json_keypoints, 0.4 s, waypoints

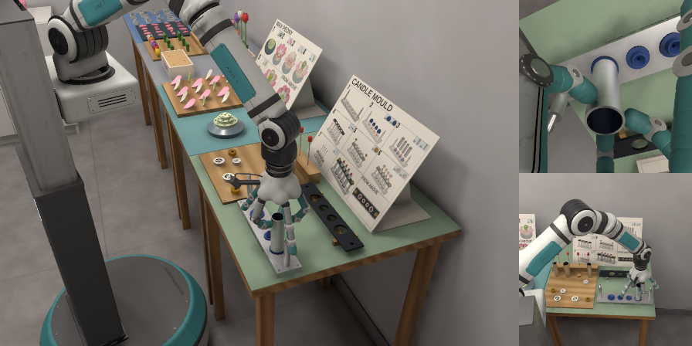R 307 -548 93, 0 0 -100, 100 4 0, 34, tips 0 -25 132, 95 -31 143, 15 20 132, -15 20 133, -96 -31 143. Camera -177 -1219 799, 45 69 -56, 84 -54 0
{"arm": {"points": [306.4, -547.7, 213.0, 280.1, -549.1, 92.9, 333.6, -547.0, 93.1], "thumb": [0.0, -24.9, 132.1], "index": [95.1, -30.7, 143.2], "middle": [14.7, 19.5, 132.3], "ring": [-15.0, 20.1, 132.6], "little": [-95.7, -31.1, 142.8]}}

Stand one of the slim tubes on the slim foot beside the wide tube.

{"arm": {"points": [305.9, -548.4, 213.8, 276.7, -549.9, 93.7, 336.1, -547.6, 94.0], "thumb": [0.0, -28.4, 132.1], "index": [109.8, -36.0, 132.0], "middle": [16.1, 21.8, 132.3], "ring": [-16.0, 22.3, 132.4], "little": [-109.1, -35.4, 132.5]}}
